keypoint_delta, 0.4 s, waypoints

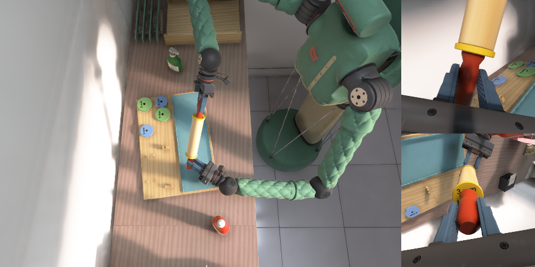R -61 1184 533, -21 78 -59, 29 -53 -80, 27. L -118 1408 360, -82 -20 53, 32 61 72, 27. Base. Camera 1607, -5 94 33, 100 5 0

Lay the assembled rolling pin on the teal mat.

R499500499537499488465503517 L500500500491482480508516519 B500500500
